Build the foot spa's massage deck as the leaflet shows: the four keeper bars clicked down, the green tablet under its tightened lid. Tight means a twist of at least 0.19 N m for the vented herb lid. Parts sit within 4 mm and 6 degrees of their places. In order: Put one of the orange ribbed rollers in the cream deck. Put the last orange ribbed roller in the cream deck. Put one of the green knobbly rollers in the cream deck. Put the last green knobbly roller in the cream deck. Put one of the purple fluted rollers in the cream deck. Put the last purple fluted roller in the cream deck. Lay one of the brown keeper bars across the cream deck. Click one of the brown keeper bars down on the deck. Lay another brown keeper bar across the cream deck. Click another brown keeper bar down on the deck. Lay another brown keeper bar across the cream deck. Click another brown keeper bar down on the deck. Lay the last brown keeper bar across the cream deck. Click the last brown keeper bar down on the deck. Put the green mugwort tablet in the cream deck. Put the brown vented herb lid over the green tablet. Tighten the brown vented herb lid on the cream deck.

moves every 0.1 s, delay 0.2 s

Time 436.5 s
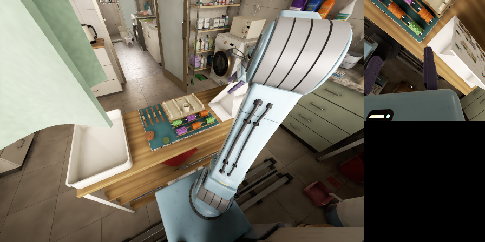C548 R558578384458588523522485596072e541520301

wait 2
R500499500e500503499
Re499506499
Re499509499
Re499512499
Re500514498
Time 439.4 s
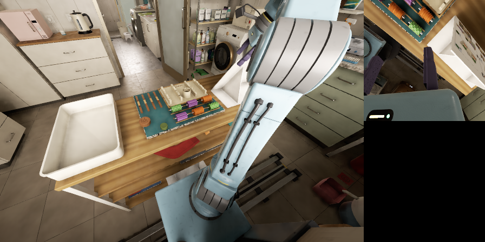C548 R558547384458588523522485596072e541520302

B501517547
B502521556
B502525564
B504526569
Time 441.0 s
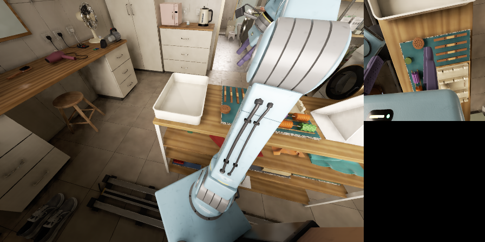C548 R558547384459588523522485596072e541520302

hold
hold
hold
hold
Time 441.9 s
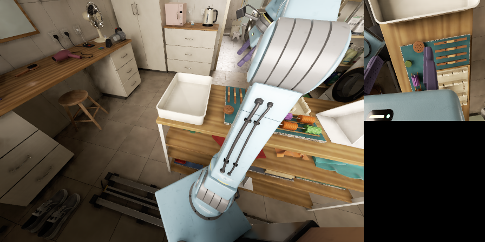C548 R560548385458587525526486596072e543520303

R529515508501513508500e508504509
R534517509502516509500e508504511
R539519508502518509500e510505511
R546521507502520509500e513506511
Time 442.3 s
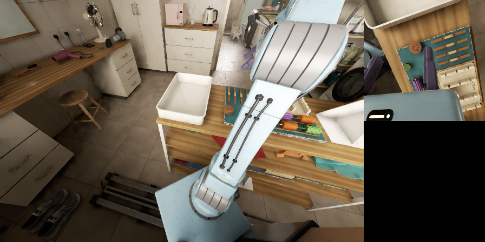C548 R574555389453580537548488587072e546522306

R551523505503522509500e514507512
R556523502504525509500e514507512
R559522498504527509500e514508512
R562521494504528507500e514508512
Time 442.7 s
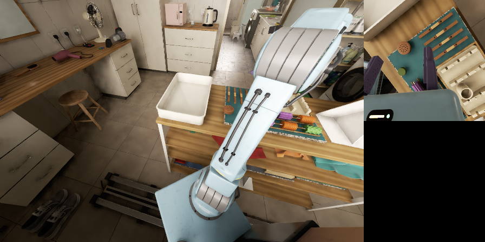C548 R594564391457573553573493568072e552525312

R562521490504528506500e513508512
R562519485504528505500e513508511
R560517481504527503500e511508510
R557514477504527502500e510508509
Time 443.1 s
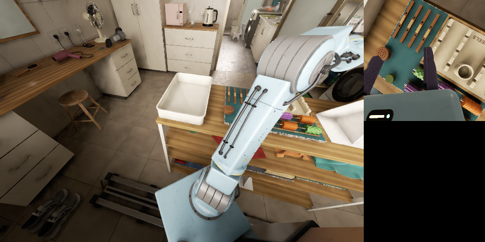C548 R624574386480565573596499528072e559529317

R552512475504525501500e509507508
R546509474504522500500e508506507
R539507475503520500500e507505506
R532505477502516500500e505505505
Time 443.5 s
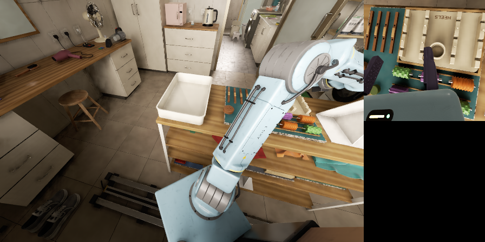C548 R646579375506561579600500492072e563532321

R524503482502512499500e504504504
R517502487501509499500e502502503
R508501493501505499500e500501502
hold
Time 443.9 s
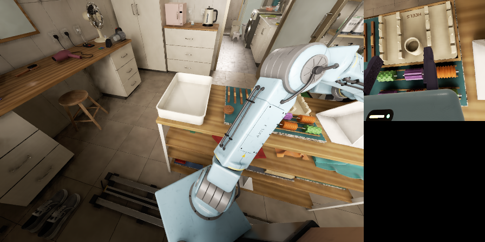C548 R655580368519559578597500476072e565534323

R500500500
hold
hold
R503506494499500501495
R506513486498500501500
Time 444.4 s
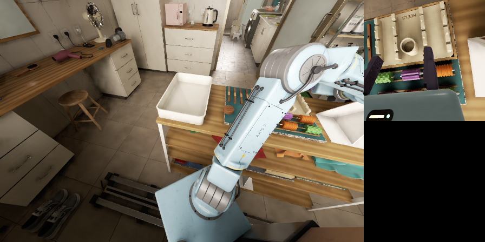C548 R656580367521558578597500475072e565534323

R511521478498500501500
R513526473498500500500
R514530471497501501500
R512530472497501501500
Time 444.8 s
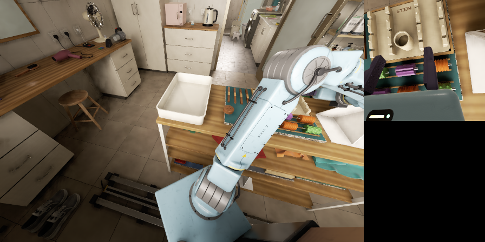C548 R659586360520561577597500475067e571536322

R510529478497500501500
R507526485
R504520491499500500500
R502514496499500500500
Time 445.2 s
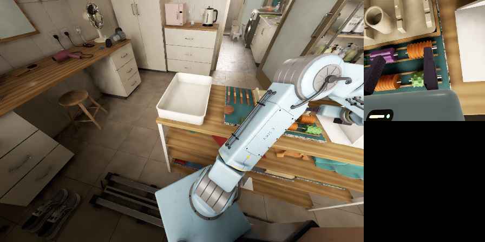C548 R664599349520564574597500474067e578540321

R500507499
hold
hold
hold
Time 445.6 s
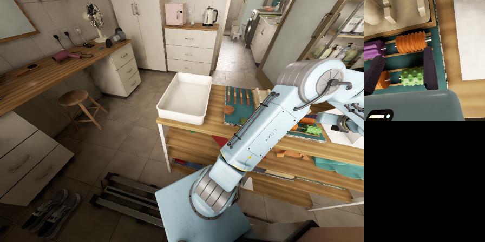C548 R665604348520564574597500474067e580541322

R502505506
R504510511
R504513515
R504513514
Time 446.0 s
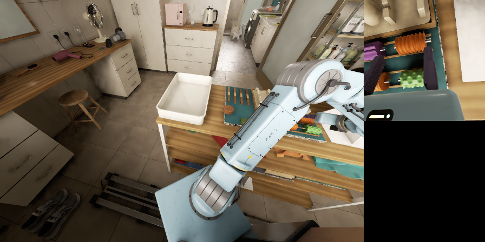C548 R665607350519565574597500474067e581542323

R503511513
R501508509
R500504505
hold
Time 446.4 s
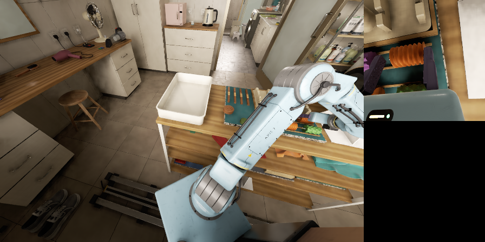C548 R667611355520564574597500474067e582546327

hold
R500499499500500500481
R500500500
R500500500
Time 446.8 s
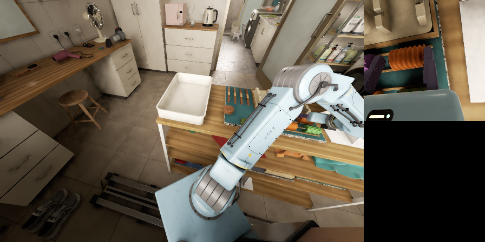C548 R667612356520565574597500474064e582546327

hold
hold
hold
R500490500500500500490
R500479501
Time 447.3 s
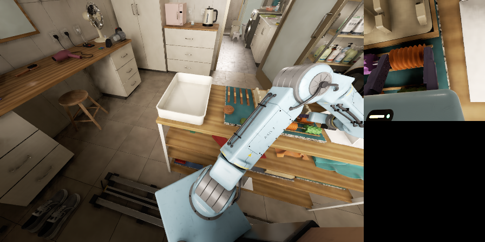C548 R667612356520564574597500474055e582546327

R500466502
R501458504501500500500
R501454508
R503455513
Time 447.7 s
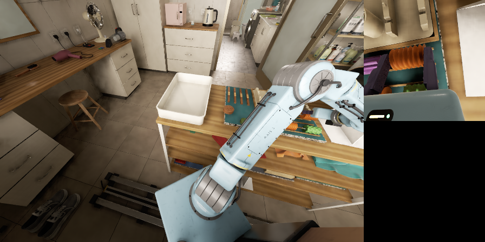C548 R667601356520564574597500474055e578542324

R505458522
R507464530501500499500
R509477539
R511488544
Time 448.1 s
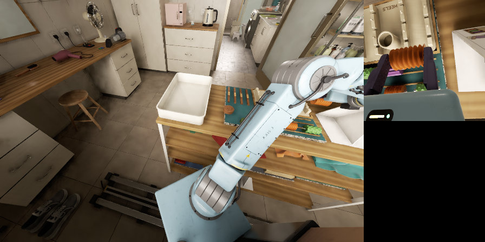C548 R669580366520564574597500474055e577541325

R511499547501500500500
R511506547
R511515545
R510522541502500499500
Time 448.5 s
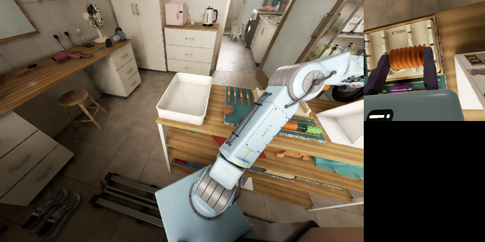C548 R673578386519564575597501474055e583551333

R508531533
R506537525e506524517
R504536516
R502532508
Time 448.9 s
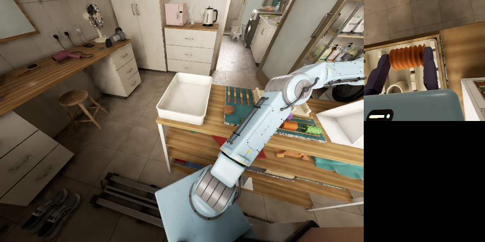C548 R677588400520562576597500474055e588562340

R501524502
R500516501
R500508500
hold
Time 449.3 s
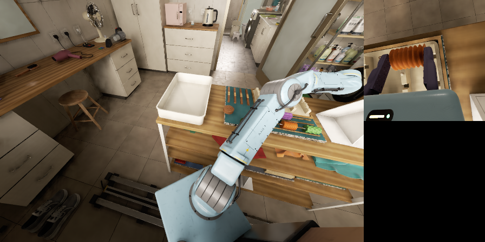C548 R678601403520562576597500474055e588566343

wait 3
R500500500
R501502499
R501504498
R501505498
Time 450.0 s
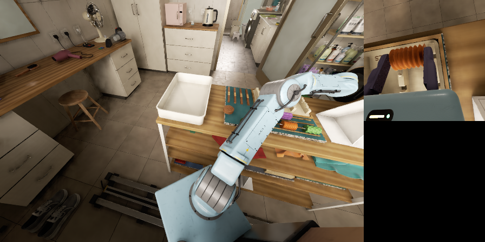C548 R678602403520562576597500474055e589566343

R500505500
R500506500
R500506500
R500506500
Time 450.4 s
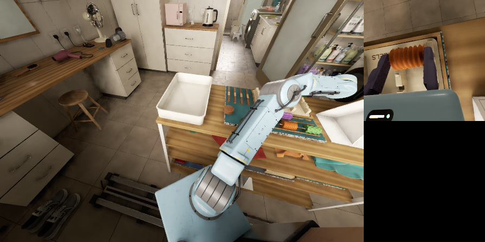C548 R678605403520562576597500474055e589567343

R500506500
R500505500
R500505500
R500505500
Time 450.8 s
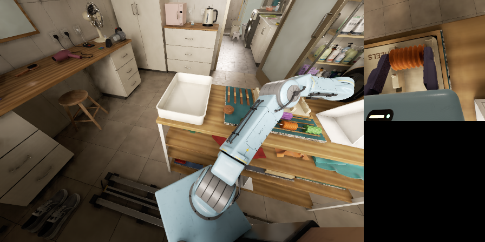C548 R678607403520562576597500474055e589567344

R500504500
R500501500500500500511
R500500500
hold
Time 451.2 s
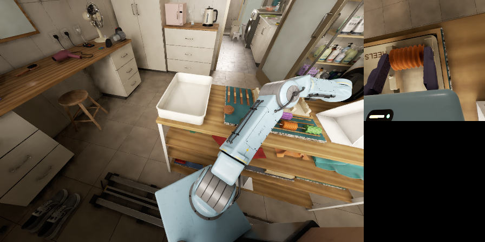C548 R678609403520562576597500474055e589568344

hold
hold
hold
R500491497
R498482492
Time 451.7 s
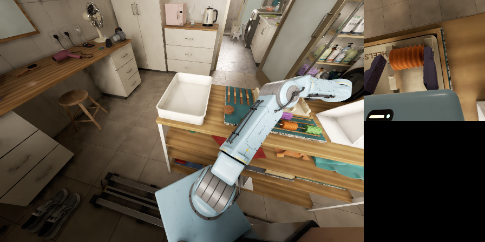C548 R678609403520562576597500474066e589568344

R489481479
R479488467499500500500
R475493460
R474497457498500501500e476468487
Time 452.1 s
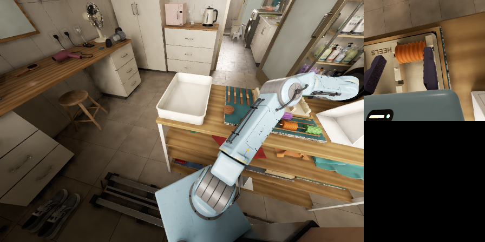C548 R675603396520562576597500474066e583558340

R473499456
R472500457498500501500
R472500456
R472500457498500501500
